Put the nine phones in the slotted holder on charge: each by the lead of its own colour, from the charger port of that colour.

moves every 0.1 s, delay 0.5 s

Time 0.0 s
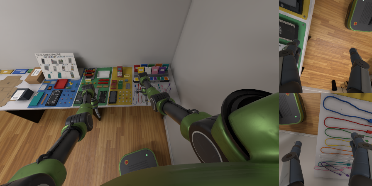C556 R512714384500600500472500596126t500425646i512574647m488574647e530627322 L407714353500600500528500404126t500575645i512426647m488426647e424627291 E483556

R501499498 L501499498
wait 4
R500498498
L500498498
hold
hold
R500499498t500501500i500499500m500499500 L501500498t500499500i500501500m500501500
R498500499501501500500t500509500i500491500m500491500 L502504496502499500500t500491500i500509500m500509500
R495501499503503500500t500512500i500488500m500488500 L504511494504498501500t500488500i500512500m500512500
R490502498505507500500t500511500i500489500m500489500 L507522488508496502500t500489500i500511500m500511500
R484503497508511500500t500510499i500490499m500490499 L511532482511494503500t500489500i500511500m500511500
R478503496510515500500t500511500i500489500m500489500 L516540473515491504500t500489500i500511500m500511500
R474504494512518500500t500511500i500489500m500489500 L519542466518488504500t500489500i500511500m500511500
R471502491512520501500t500512500i500488500m500488500 L522537458520487503500t500489500i500511500m500511500
R470501488511521502500t500511498i500489497m500489497 L523529453521486503500t500489500i500511500m500511500
R470499484510522503500t500511494i500489493m500489493 L525517448521485502500t500489500i500511500m500511500
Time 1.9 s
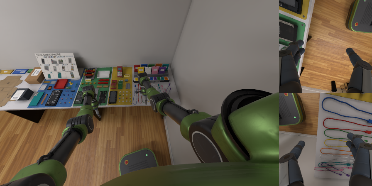C556 R510714384500600503476497597107t500437646i512561647m488561647e530629320 L408718351499600504530504405108t500563646i512438647m488438647e426633284 E483556

R470497481509523504500t500512488i500488487m500488487 L526507445521485501500t500489500i500511500m500511500
R471495477507524505500t500509494i500495499m500495499 L526494442521484500500t500489500i500511500m500511500
R472493474506524506500t500516496i500489498m500489498 L525483440521484500500t500490498i500508499m500508499
R472492470504524507500t500503494i500497494m500497494 L524471440520484499500t500498500i500502500m500502500
R473490466503523507500t500510496i500491495m500491495 L524462442519485499500t500491498i500507499m500507499
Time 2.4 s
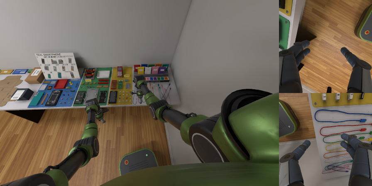C556 R500716382502598517500483599073t500454645i512544646m488544646e529637310 L415732338492596527544528415076t500547646i512454647m488454647e436650254 E483556

R474488462500523508500t500495497i500504497m500504497 L522455445518486498500t500479494i500517496m500517496
R475486460499523508500t500502498i500499499m500499499 L521449448517486497500t500494499i500505499m500505499
R476484456497523509500t500511493i500492496m500492496 L518445451516487497500t500506502i500496501m500496501
R477482454495523509500t500501499i500500499m500500499 L517442455515487496500i500491502m500491502
R479480450493522510500t500508494i500493495m500493495 L514443461514489496500t500509502
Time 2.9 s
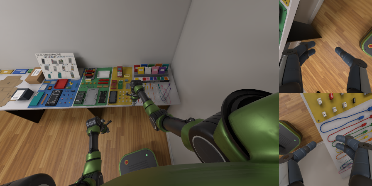C556 R489714374503597525532475592044t500470634i512531636m488531636e530644297 L424729317484586549560548436052t500535645i512465646m488465646e447654216 E483556

R480479449492521510500t500489502i500507500m500507500 L512448467512490497500
R483479450492519510500t500491501i500505499m500505499 L509459476509493498500
R486480455492516508500i500507501m500507501 L506470483506495498500
R490484464493512507500 L503482491
R493488474494508505500
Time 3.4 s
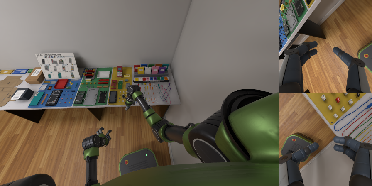C556 R479708358500598522561482578035t500475630i512527633m488527633e534650284 L431709298476574563572557460046t500532646i512468646m488468646e455643186 E483556

R496493484
R498496492
hold
hold
hold
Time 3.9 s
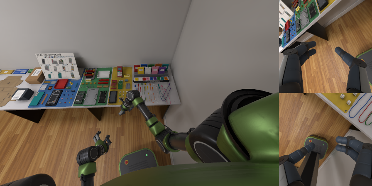C556 R472701342493599513578497563049t500466631i512533632m488533632e539653274 L434695291473569568577558472050t500534646i512467646m488467646e457636175 E483556

hold
hold
L501500499
R501499499 L501499498
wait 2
R501500499 L501500499
hold
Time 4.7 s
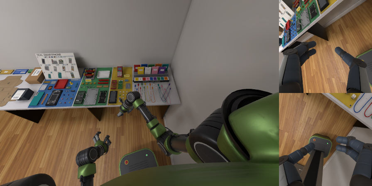C556 R471699338492599511579500561050t500466631i512533632m488533632e540653273 L434695290473569568577558472050t500534646i512467646m488467646e458636175 E483556

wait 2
E508503
E531510
E558518
E575523
E570522
hold
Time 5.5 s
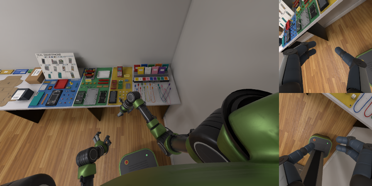C556 R472699339492599511580500560050t500466631i512533632m488533632e540653273 L434695291474569568577558471050t500534646i512467646m488467646e457636175 E484556

hold
hold
hold
hold
hold
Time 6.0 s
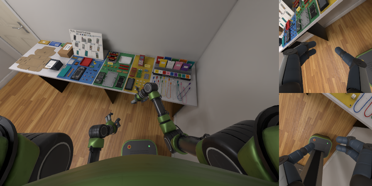C561 R505698344495599513594500533050t500466631i512533632m488533632e550652260 L455693309496569573564558450050t500534646i512467646m488467646e442634192 E501561

hold
B501500499
B505499496
B512498491
B520497485
B528496478
B535495472
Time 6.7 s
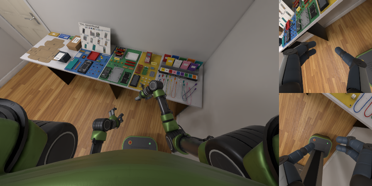C562 R508698344496599513595500531050t500466631i512533632m488533632e551651259 L457693311498569573563558448050t500534646i512467646m488467646e440634194 E503562

B542494467
B548493463
B553492459
B557491456
B560490453
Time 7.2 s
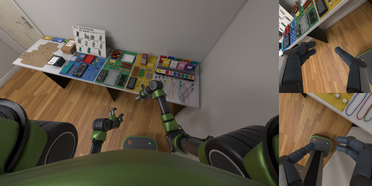C562 R508697344496599514595500531050t500466631i512533632m488533632e551651260 L457693311498568573563558448050t500534646i512467646m488467646e441634195 E503562

B563489450
B565488449
B566488448
B565489449
B564490450
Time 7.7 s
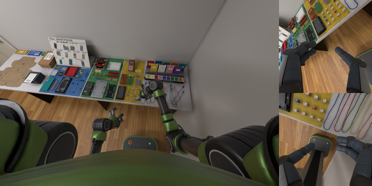C562 R509697344496599513595500531050t500466631i512533632m488533632e551651260 L457693311498568573563558448050t500534646i512467646m488467646e441634194 E503562

B562490452
B559490453
B554491456
B549492461
B544493466
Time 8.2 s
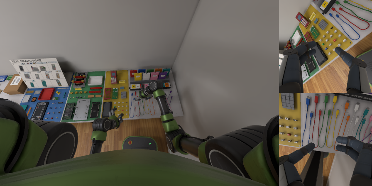C562 R508698343496599513595500531050t500466631i512533632m488533632e551651258 L457693310498569573563558448050t500534646i512467646m488467646e440634193 E503562

B538494470
B532495475
B524497481
B516498487
B508499493
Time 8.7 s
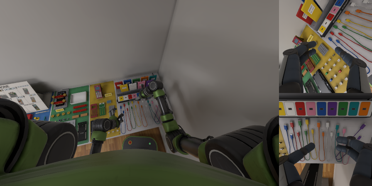C562 R508698343496599513595500531050t500466631i512533632m488533632e551651258 L457693310498569573563558448050t500534646i512467646m488467646e440634193 E503562

hold
hold
hold
hold
hold
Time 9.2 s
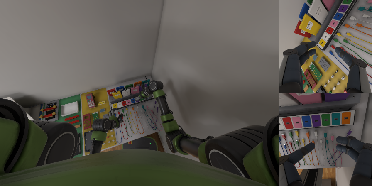C562 R508698342496599513595500531050t500466631i512533632m488533632e551651257 L457693310498569573563558448050t500534646i512467646m488467646e440634192 E503562

R505505499500502499500t500505499i500495499m500495499 L509500498500501500500t500495500i500505500m500505500
R510510496500505498500t500512499i500488499m500488499 L519499494501502501500t500488500i500512500m500512500
R517518493499509497500 L532499489502503501500t500490498i500507499m500507499
R521523491499512496500t500512499i500488499m500488499 L541499486502504502500t500498500i500502500m500502500
R525528490499514495500t500502499i500498499m500498499 L548499484503505502500t500498500i500501500m500501500
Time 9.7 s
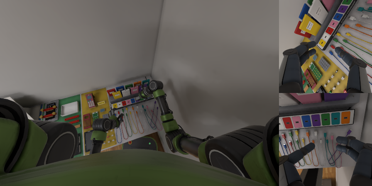C562 R508698344496599513595500531050t500466631i512533632m488533632e551651259 L457693311498569573563558448050t500534646i512467646m488467646e441634194 E503562

R528531490499516494500t500509495i500493497m500493497 L553499484503505502500t500484495i500512497m500512497
R530533490499517494500t500505500i500495500m500495500 L557499483503506501500t500496500i500504500m500504500
R533536490499518493500t500504501 L562499483503506501500t500495499i500503500m500503500
R536540488499520493500t500499502i500500501m500500501 L568500480503507502500t500486495i500512497m500512497
R538542489499521492500t500510494i500492496m500492496 L567502483503506502500t500504501i500498501m500498501
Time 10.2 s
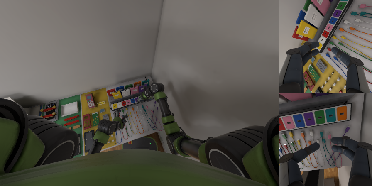C562 R514704342501599512598496520024t500479629i512520631m488520631e552652255 L468693308499567574560560446034t500526645i512475646m488475646e419634200 E503562

R538542492499520493500t500501500i500499500m500499500 L557505490503505502500t500506502
R533537500499517494500t500507497i500494498m500494498 L541508498502504501500
R525530510500511496500t500496503i500502502m500502502 L524510505
R517522517500507497500 L511509507
R509514518
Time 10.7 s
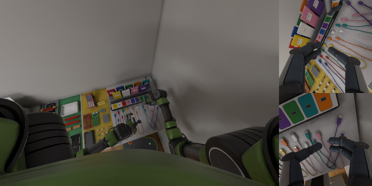C562 R527718337512599508599488496014t500484628i512515630m488515630e555653247 L491693301503564577553564445007t500511641i512486644m488486644e404641229 E503562

R505508514
Rt500499501
R501501503
hold
hold
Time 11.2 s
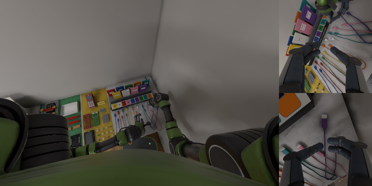C562 R537730341519598505596482480011t500485629i512514630m488514630e554652251 L501696302505563578551565444026t500522645i512479646m488479646e410645236 E503562

hold
hold
R501500504500499500500
R502501510501499500500
R504502518501498500500
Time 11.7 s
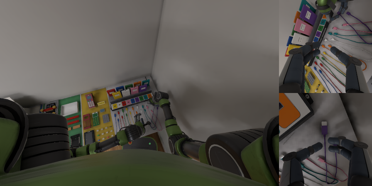C562 R537731343519598505596482480013t500484630i512514630m488514630e554652253 L501696302505563578551565444026t500522645i512479646m488479646e410645236 E503562

R506503523
R506505522
R505507518
R503507511
R502506506
R501504502
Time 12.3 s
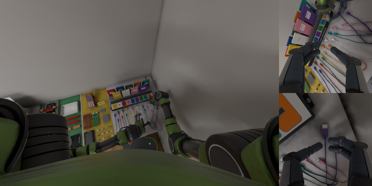C562 R538732346519598506597482481013t500484630i512514630m488514630e553652258 L501696302505563578551565444026t500522645i512479646m488479646e410645236 E503562

hold
R501502501500500499500
Rt500504500i500496500m500496500
R500501501t500505500i500495500m500495500
Rt500505500m500500501
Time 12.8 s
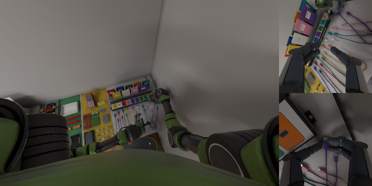C562 R539734352519598506597482482013t500484630i512514630m488514630e553651263 L501696302505563578551565444026t500522645i512479646m488479646e410645235 E503562

Rt500500499i500495500m500501500
Rt500499499i500495500
Ri500495500
Rt500502499i500501500m500499500
Rt500505498i500501500m500497499
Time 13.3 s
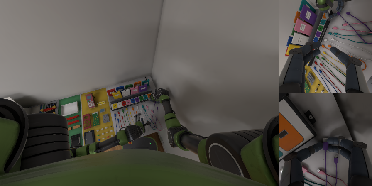C562 R540735352519598506597482483008t500487630i512511630m488513631e553651264 L501696303505563578551565444026t500522645i512479646m488479646e410645236 E503562

Ri500502500
Ri500500499
hold
hold
R501499500t500502500
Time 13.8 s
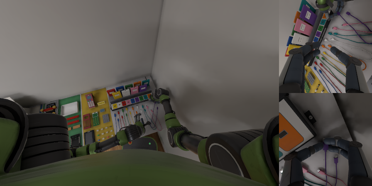C562 R539735352519598507597482483006t500487629i512506630m488514630e553651264 L501696303505563578551565444026t500522645i512479646m488479646e410645236 E503562

R501496500 L501499499
R501490499 L501499498
R501483497i500499500m500496498
R500476491499501500500t500502499m500495498
R497472485496500502500
R488471478492499504500t500501500i500500501m500497499
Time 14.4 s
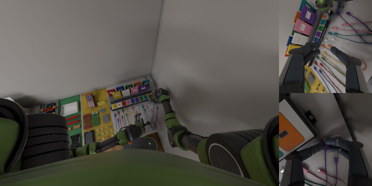C562 R540734352519598506597482483003t500490629i512506629m488514631e553651264 L501696302505563578551565444026t500522645i512479646m488479646e410645236 E503562

R479473473487498507500
R471476469482498508500t500501499
R466479467479498510500t500502499
R463479466477497511500t500503498
R462480465476497511500i500499499m500497498
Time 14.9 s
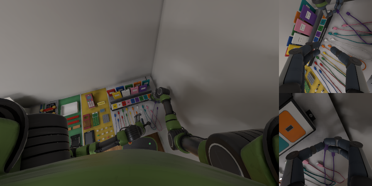C562 R539726349518598503597483483002t500490629i512506629m488513630e553651259 L502696302505563578551565444026t500522645i512479646m488479646e410645236 E503562

R461480464476497511500m500496498
R461481463476497511500t500504498i500498499
R461481464476497512500t500504497m500495497
R461481464476498512500
R462481465477498512500t500505497m500494497
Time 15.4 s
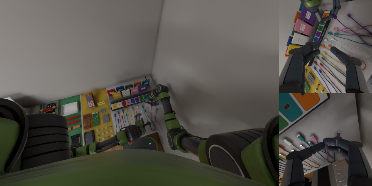C562 R526718336506597478599492489002t500490629i512506630m488512631e552651262 L502696302505563578551565444026t500522645i512479646m488479646e410645236 E503562

R464482467478498511500i500499500
R470485473482498509500t500504498
R478489479486498507500t500503499m500495498
R487493486491499504500t500501500i500502501m500496498
hold
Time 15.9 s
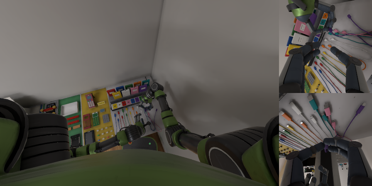C562 R510711322493586449600504494001t500490629i512504629m488513630e550650266 L502696302505563578551565444026t500522645i512479646m488479646e410645236 E503562

hold
Rt500502499
R500500499
Ri500499500m500497499
Rt500503498
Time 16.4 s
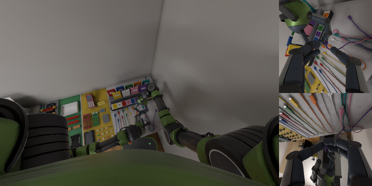C562 R502706314488575434599512494002t500490630i512504629m488512630e548649268 L502696302505563578551565444026t500522645i512479646m488479646e410645236 E503562

Ri500498499m500496498
Rt500502499i500501501m500497499
hold
Ri500501501
L500500499501499500500
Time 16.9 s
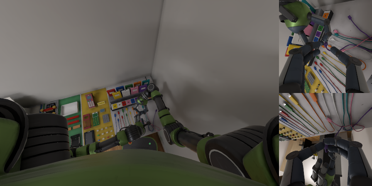C562 R501706314487574434599512494002t500490630i512504629m488512630e548649268 L502696302505563578551565444026t500522645i512479646m488479646e410645236 E503562

Rt500503499m500496498 L499502500503498498500
Rt500502499 L499505501507497495500
L498508502511495491500
L497511503514494488500
L497512503516494486500
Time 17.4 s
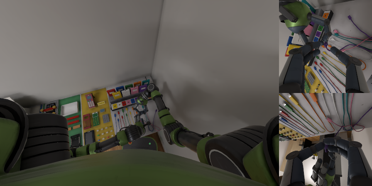C562 R501706314487574434599512494002t500490630i512505630m488512631e548649268 L502696302505563578551565444026t500522645i512479646m488479646e410645236 E503562

L497513504516494486500
Rt500503498 L498513504515495486500
Ri500499500 L499512505512496489500
Rt500504498m500495498 L499512506508498492500
L499511507505499496500
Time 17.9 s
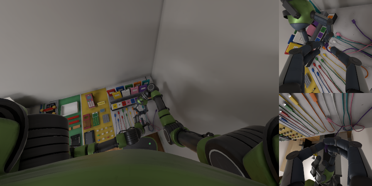C562 R501706314487574434599512494002t500490630i512505630m488512631e548649268 L501699304506551586562566457026t500522645i512479646m488479646e406644238 E503562

L499509507
Rt500502499i500501500m500496498 L500506505
hold
hold
hold
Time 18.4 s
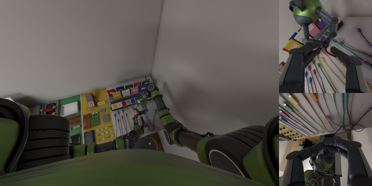C562 R501706314487574434599512494001t500490630i512504629m488512631e548649268 L500703306507537593573562470026t500522645i512479646m488479646e405643240 E503562

Lt500496500i500504500m500504500
hold
Lt500496500i500504500m500504500
Lt500496500i500504500m500504500
Lt500496500i500504500m500504500
Lt500496500i500504500m500504500
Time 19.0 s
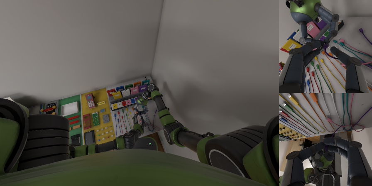C562 R501706314487574434599512494001t500490630i512504629m488512631e548649268 L500705308507536593573562471025t500521645i512479646m488479646e406644239 E503562

Lt500496500i500504500m500504500
Lt500496500i500504500m500504500
Lt500496500i500504500m500504500
Lt500496500i500504500m500504500
Lt500500501i500505500m500504500
Lt500501500i500501500m500505500
Li500499500m500505500
Rt500503498m500495497 Lm500505500
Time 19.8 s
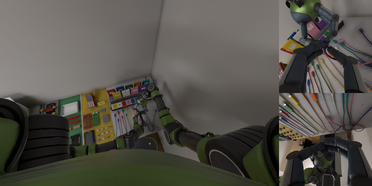C562 R501706314487574434599512494001t500490630i512505629m488512631e548649268 L500705308507536593573562471007t500512645i512488646m488488646e406644239 E503562

Ri500499500 Lm500505500
Rt500502499i500500501m500496498 Lm500505500
Rt500503499 Lt500494498i500506498m500504498
Lt500479489i500517492m500514492
Rm500495498 Lt500467478i500528485m500523484
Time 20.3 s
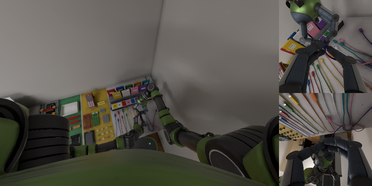C562 R501706314487574434599512494002t500490630i512504629m488512631e548649268 L500705308507536593573562471003t500512646i512489647m488494647e406644239 E503562

Rm500496498 Lt500466475i500530482m500525483
Rt500501499m500498499 Lt500469477m500522485
Rt500501500m500501500 L500499499t500470478i500529483
Rt500499500i500501500m500502500
Rt500497500i500503500m500504500
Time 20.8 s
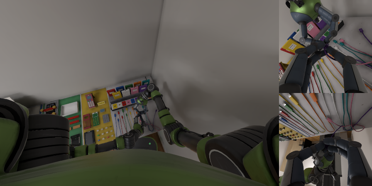C562 R501706314487574434599512494001t500490630i512504630m488512631e548649268 L500705308507536593573562471000t500508644i512491646m488501644e406644239 E503562

Rt500496499i500505500m500505500
Rt500492499i500512500m500507500
Rt500494499i500514501m500504500
Ri500513501m500501500
Rt500499500i500508501
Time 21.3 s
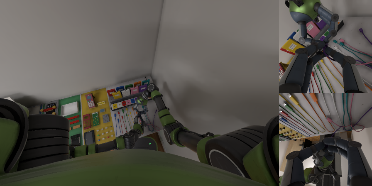C562 R501706314487574434599512494002t500489631i512504630m488513631e548649268 L500705308507536593573562471000t500505642i512491646m488505642e406644239 E503562

Ri500501501
R501499501i500498500m500499500
R502498505i500497500
R502497508
hold
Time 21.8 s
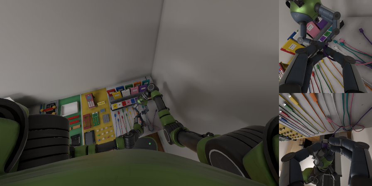C562 R501706314487574434599512494020t500481630i512519630m488518631e548649268 L500705308507536593573562471000t500505642i512491646m488506642e406644239 E503562

hold
hold
hold
hold
hold
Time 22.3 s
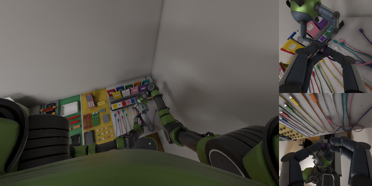C562 R502706315487574434599512494019t500482630i512518631m488517631e548649270 L500705308507536593573562471000t500505642i512491646m488506642e406644239 E503562

R502498503t500501499
R503498507501500500500t500503498i500498499m500498499
R509498513503500499500t500501499i500499500m500499500
R514500516506500497500t500503499i500498499m500498499
R523505517511500494500t500504499i500497499m500497499
R530510514515500491500t500505498i500497499m500496499
R535514512518500489500t500500501i500499501m500499501
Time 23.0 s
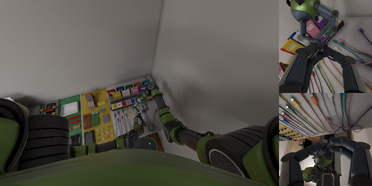C562 R502705317487574434599512494018t500482629i512517630m488517630e548648271 L500705308507536593573562471000t500505642i512491646m488506642e406644239 E503562

R537516510520499488500t500500501i500500501m500500501
R539517509521499487500t500497502m500501501
R539517509521499487500
R539518509521499487500
R539518509521499487500
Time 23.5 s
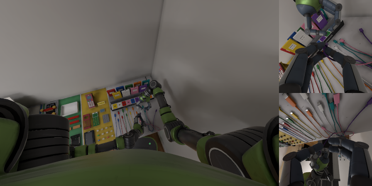C562 R510708323493583445600505495010t500487627i512514629m488513630e550649269 L500705308507536593573562471000t500505642i512491646m488506642e406644238 E503562

R538520509520499488500
R536521509518499489500
R533524508513499492500
R529525507508500495500
R522522505
